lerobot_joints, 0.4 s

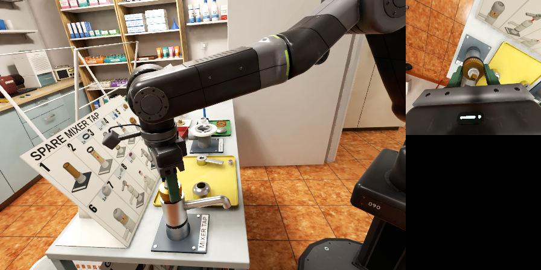R joints 27 57 43 0 81 168, 639 -364 1005, 0 0 -100, -25 -97 0, 48. Torso joints 478. Camera 793 -28 1308, -55 -71 -45, -77 64 -8
{"j1.pos": 26.7, "j2.pos": 56.6, "j3.pos": 42.7, "j4.pos": 0.0, "j5.pos": 80.8, "j6.pos": 167.8, "grip.pos": 44, "t1.pos": 478.2}

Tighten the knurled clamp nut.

{"j1.pos": 26.7, "j2.pos": 56.6, "j3.pos": 42.6, "j4.pos": 0.0, "j5.pos": 80.9, "j6.pos": 167.3, "grip.pos": 58, "t1.pos": 478.2}
